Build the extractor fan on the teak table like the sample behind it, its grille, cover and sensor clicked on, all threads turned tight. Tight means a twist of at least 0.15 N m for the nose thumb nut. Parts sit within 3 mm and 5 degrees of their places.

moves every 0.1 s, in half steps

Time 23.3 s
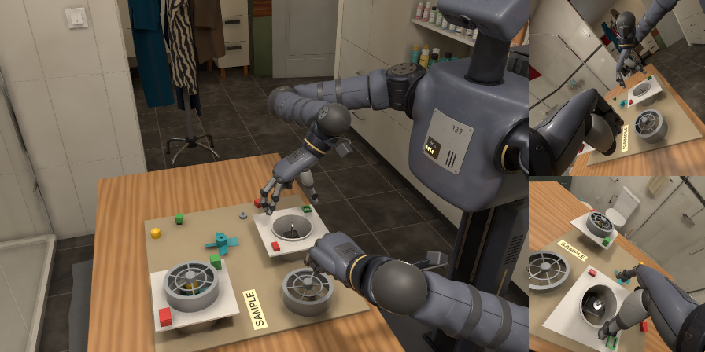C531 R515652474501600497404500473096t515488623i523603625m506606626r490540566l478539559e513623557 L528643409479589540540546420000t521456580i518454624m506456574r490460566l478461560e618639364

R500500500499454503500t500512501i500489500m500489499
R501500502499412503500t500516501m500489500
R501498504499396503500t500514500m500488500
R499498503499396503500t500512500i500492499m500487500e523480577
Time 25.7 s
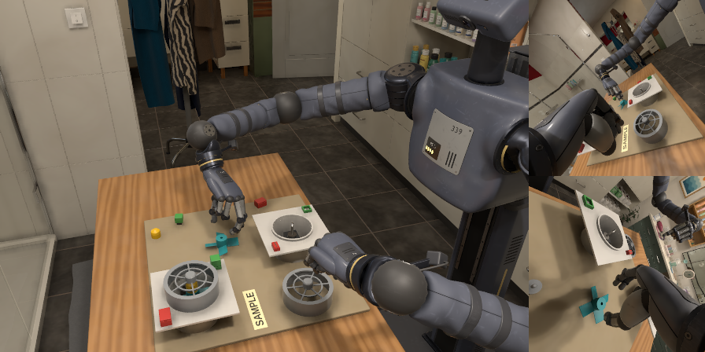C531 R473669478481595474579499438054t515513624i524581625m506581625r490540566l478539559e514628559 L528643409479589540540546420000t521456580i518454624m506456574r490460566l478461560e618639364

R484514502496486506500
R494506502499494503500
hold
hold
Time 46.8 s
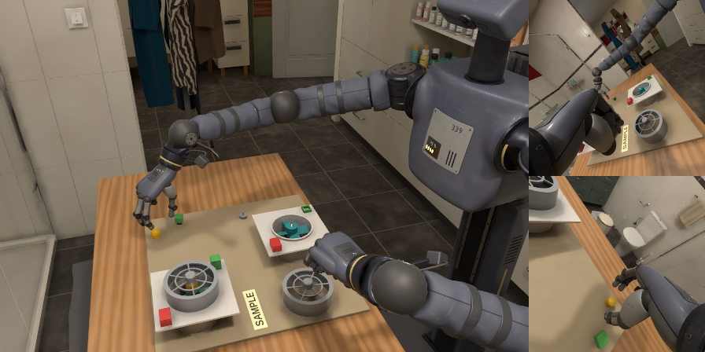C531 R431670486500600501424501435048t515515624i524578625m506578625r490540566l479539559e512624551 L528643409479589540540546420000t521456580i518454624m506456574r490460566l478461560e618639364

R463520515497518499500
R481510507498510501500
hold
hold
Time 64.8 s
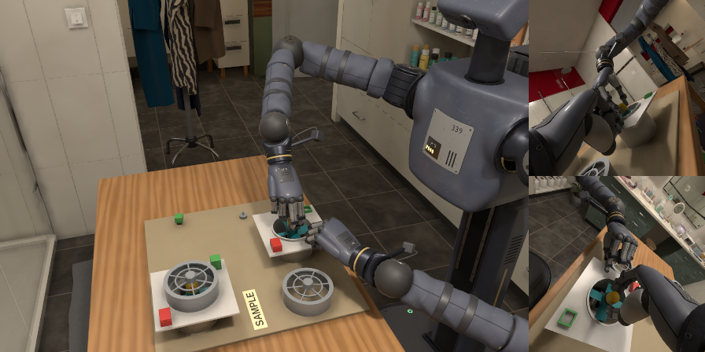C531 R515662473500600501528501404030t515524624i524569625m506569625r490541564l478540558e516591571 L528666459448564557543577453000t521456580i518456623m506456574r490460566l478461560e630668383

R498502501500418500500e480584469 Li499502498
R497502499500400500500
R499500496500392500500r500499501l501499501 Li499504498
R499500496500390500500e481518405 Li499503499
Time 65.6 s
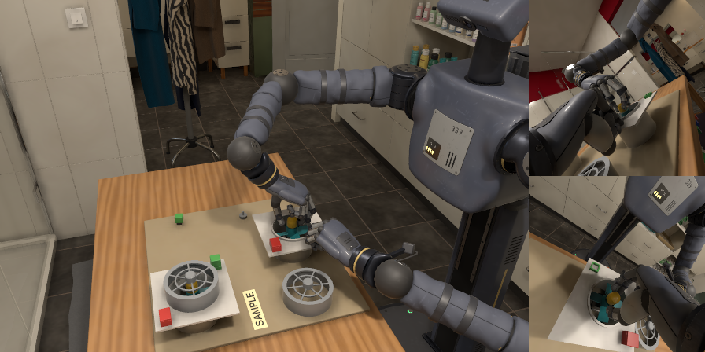C531 R515662473501600500599499516030t515524624i524569625m506569625r490540566l479539560e510605541 L528666459448564557543577453000t521456580i518456623m506456574r490460566l478461560e630668383

R499500498501472502500
R498502501
Li499503498
hold
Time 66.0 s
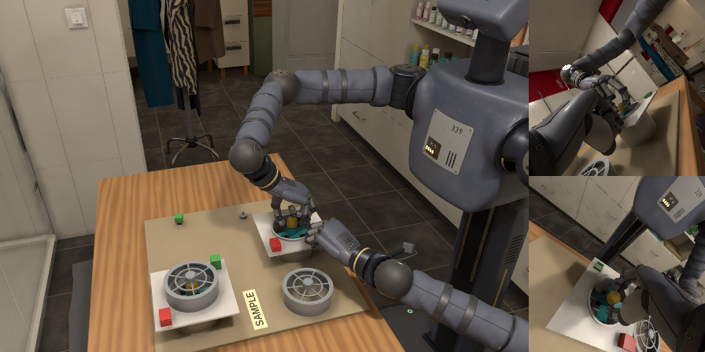C531 R515662473500600500597500523030t515524624i524569625m506569625r490540566l479539560e510604538 L528667459448564557543577453000t521456580i518455623m506456574r490460566l478461560e630668383

Li499504498
Rt500503500i499498500m500498500 Li499503499
R502498499t500505500i499496500m500495500
Rt500505500 L500502500i500505498
R500498500500502500500t500505500i500496500m500495500 Li500507497
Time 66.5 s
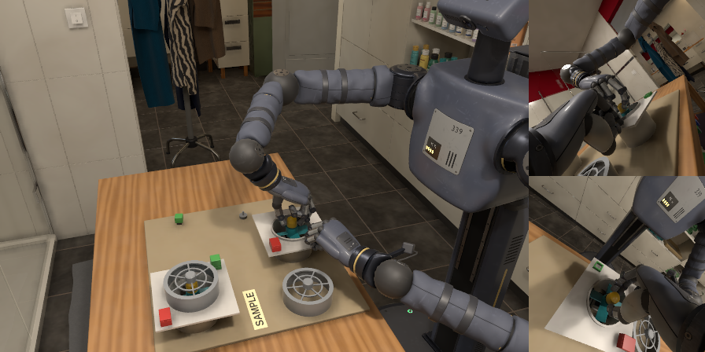C531 R515662473500600500597500523022t515528625i523566625m506566625r490540566l479539560e510604538 L528667459448564557543577453000t521456580i518454624m506456574r490460566l478461560e630668383

Rt500505500i500496500m500495500 L498502501
Rt500499500i500501500m500495500 Li501507497
R500500500500502500500t501506498i500498499m500498499l500500499
R500502500500536500500t502515495i499494498m500495497r500500497l500500498
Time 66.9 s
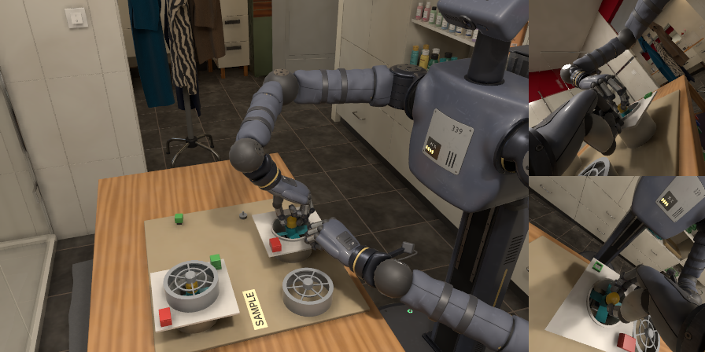C531 R515662473500600500598500521020t515528625i524565625m506563626r490540566l479539560e510604538 L527666459448564557543577453000t521456580i518456623m506456574r490460566l478461560e630668383

R500504500500580500500t502519494i499492498m500494497l501500497e499500568 Li501506497
R499502503500604500500m500493497r500500497
R499502503500608500500t502518495i499491498m500492497r500500497l501501497e509490597
R501502502500610500500t503520493i499490497m500491496r500500497
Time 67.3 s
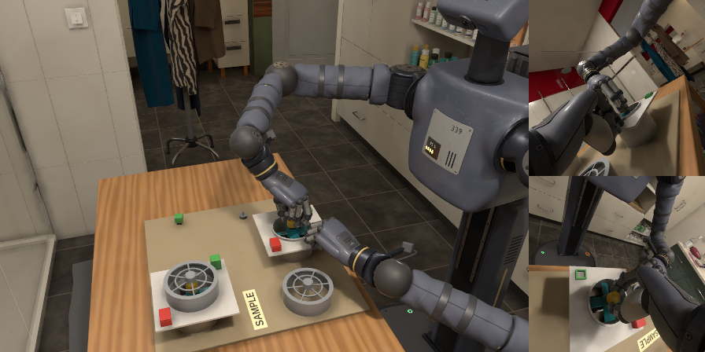C531 R515662473500600501588501453017t515531624i524564625m506563625r490540563l479539557e511603555 L527666459448564557543577453000t521456580i518457623m506456574r490460566l478461560e630668383

R501502502500610500500r500500497l500500498 Li501506497
R500500500498598501500r500500497l500500498e521466571
R502500499498584501500l500500498e520448548 Li501507497
R502502499498576501500 Li501507497
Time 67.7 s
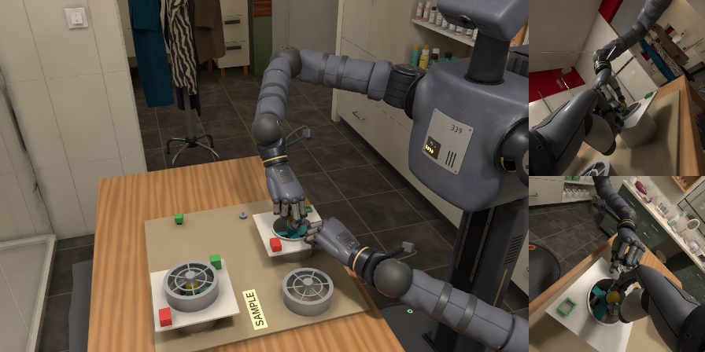C531 R515662473500600501533501406016t515532624i525564625m506563625r490540559l479540554e515596571 L527666459448564557543577453000t521456580i518457622m506456574r490460566l478461560e630668383

R502502499500568500500r500501498l500501498e514446516
R500502500500562500500
R502502499500560500500e505482502
R502502499499562498500r500501499l500501499e498526505
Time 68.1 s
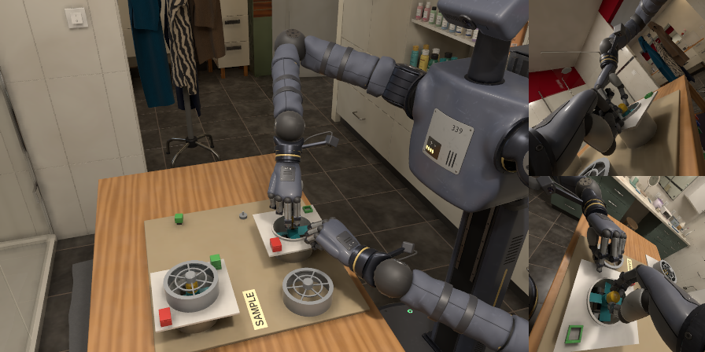C531 R515662473500600500485500401016t515532624i524564625m506563625r490541557l478540552e518588572 L527666459448564557543577453000t521456580i518457622m506456574r490460566l478461560e630668383

R500502500500570500500
R497502499500576500500
R499502496500586500500i498490497r499501499
R499500496502598499500
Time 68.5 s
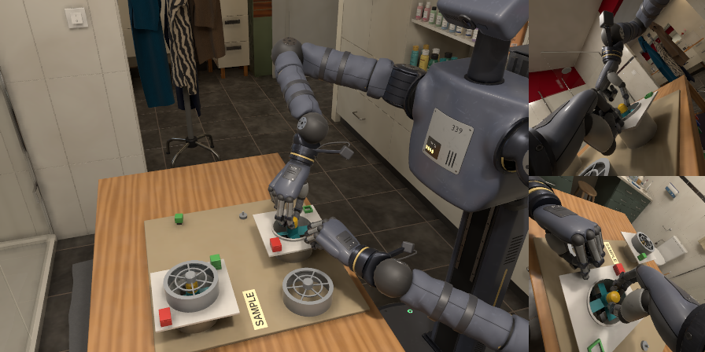C531 R516663473500600500434500425016t515532624i524564625m506563625r490542556l478541551e515593569 L527666459448564557543577453000t521456580i518458622m506456574r490460566l478461560e630668383

R499500496502608499500e476504398 Li501505497
R499502496501612502500
R499502498503612501500e486508386
R499502498502610499500e497502391
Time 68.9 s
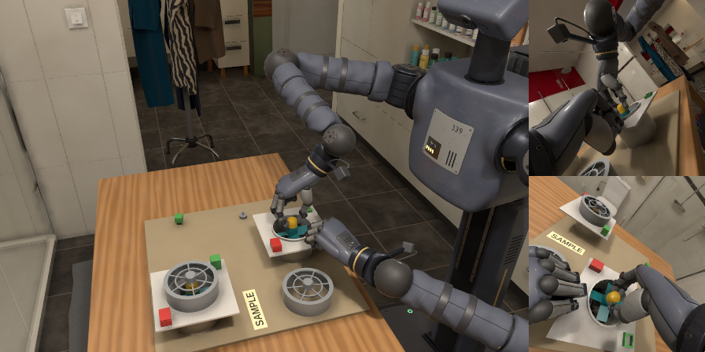C531 R515663473500600499400500497016t515532624i524564625m506563625r490542556l478541551e511594547 L527666459448564557543577453000t521456580i518457622m506456574r490460566l478461560e630668383

R499502498502610499500e510474392
R499502498504610499500e523442398
R499500498504602499500e522458420 Li501507497
R500500500502582499500
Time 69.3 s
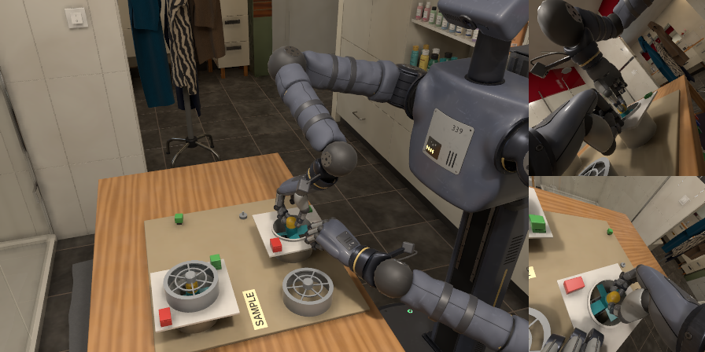C531 R515662472500600499428500570016t515532624i524564625m506563624r490542556l478541551e514586526 L528666459448564557543577453000t521456580i518457622m506456574r490460566l478461560e630668383

R500502500502556499500t504519494r500501500e508498469 Li502508496
R500502500502526499500
R500500500 Li502508496
hold
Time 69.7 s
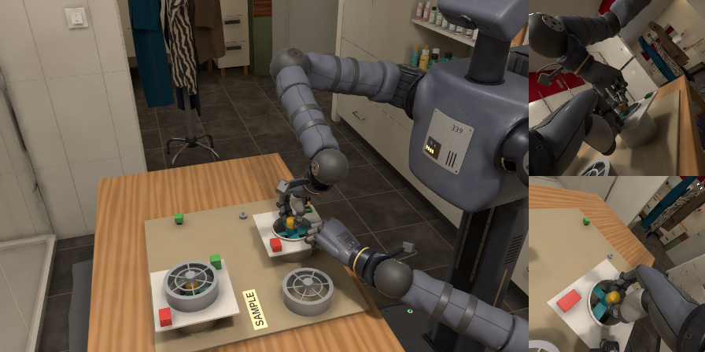C531 R515663473499600500448500586016t515531624i524564625m506562624r490543556l478541551e515586522 L527666459448564557543577453000t521456580i518458622m506456574r490460566l478461560e630668383

hold
Rt502511497i499495499m500495499
R500500500500490500500t500501500i500499500m500499500
R500500500500454500500t500499500i500501500m500501500
R498500501500414500500t500498500i500503500m500503500e497476539
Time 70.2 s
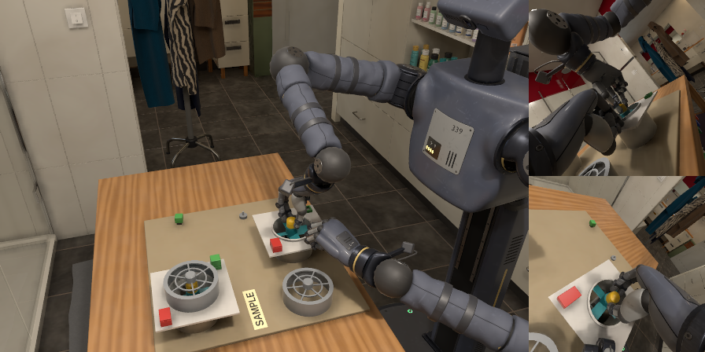C531 R515662473500600500436500577019t516530624i525565625m506563625r490543556l478541551e515585524 L527666459448564557543577453000t521456580i518458622m506456574r490460566l478461560e630668383

R499500503500396500500t500497500i500504500m500504500
R501498502500392500500m500504500e496474572
R500500500500392500500t499498500i500501500
R500500500500390500500e500490600
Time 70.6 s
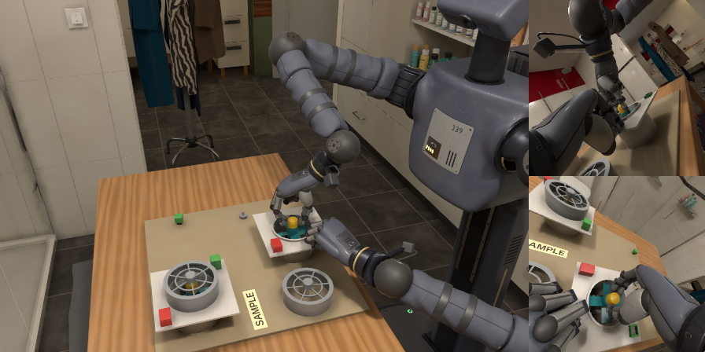C531 R515662473500600500400500506026t516526625i525568625m506567625r490543556l478541551e514580539 L527666459448564557543577453000t521456580i518459622m506456574r490460566l478461560e630668383

R499500503500390500500t499499499
R499500503499392498500r500500501l500500501e511502613
R498500501499398498500t500499500r500499504l500499503
R498500501500404500500i499501500m500501500e519492570
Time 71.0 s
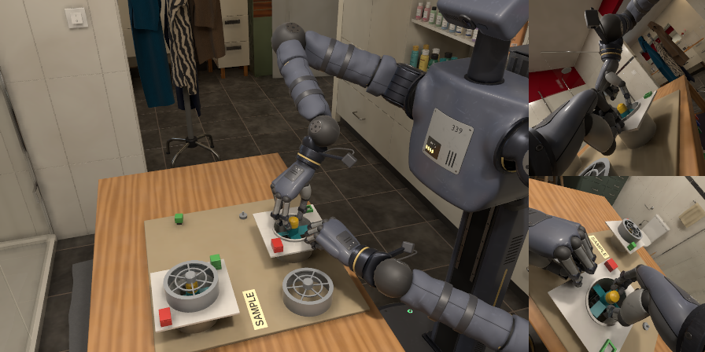C531 R516663473500600501428501431027t515525624i525568625m506568625r490542557l478541552e516580562 L527666459448564557543577453000t521456580i519460621m506456574r490460566l478461560e630668383

R497498499498422501500r500497504l501497504
R497498499497442499500r500498504l501498503e517466511 Li501505498
R497500499499454498500l501499503
R497500499499458498500 Li501504498
